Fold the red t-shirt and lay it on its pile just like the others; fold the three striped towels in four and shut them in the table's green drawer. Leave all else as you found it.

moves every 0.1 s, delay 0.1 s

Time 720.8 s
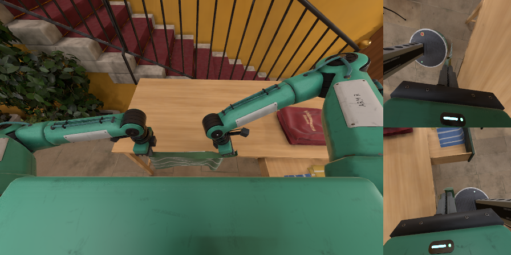C558 R546641305552585490497490401003e601557328 L451642305499599490500510599003e361588292 E500557

R501505516 L501505516
R501500519 L501500520
R501500519501500499500 L501499520
R501501519 L501500519
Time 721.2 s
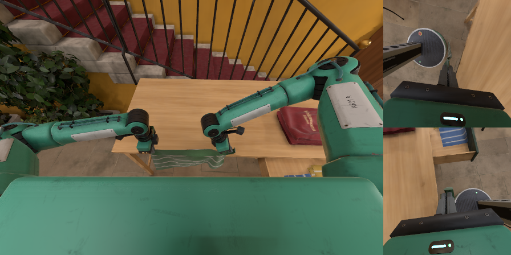C558 R546645311553584490497490401003e600558328 L451646311499599490500510599003e362589293 E500557

R500500519 L500500519
R500500520500499499500 L500500519
R501500520 L501500519
R501500519e495495502 L501500519
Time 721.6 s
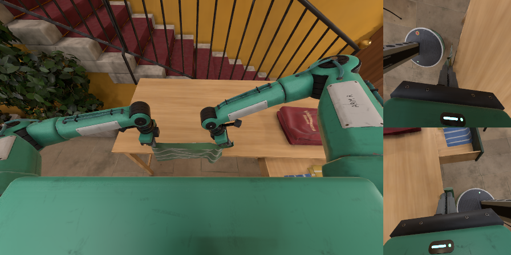C558 R546646321555583490497490401003e598558328 L451647321499599490500510599003e364589296 E500557

R501501519 L501500519e505498508
R501504519500500499500 L500503520500500500500e506497508
R501507519 L500507520499500500500
R501509519499500500500 L500509519
